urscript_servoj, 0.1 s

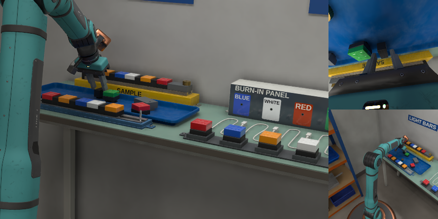R joints -19 12 101 -16 42 32, 819 225 48, 47 -2 -88, 5 100 0, 38. Camera -712 -676 453, 89 37 -26, 40 -92 5
servoj([-0.3398, 0.2020, 1.7546, -0.2720, 0.7385, 0.5506])
rq_move(167)

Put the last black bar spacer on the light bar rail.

servoj([-0.3353, 0.2174, 1.7586, -0.2756, 0.7177, 0.5528])
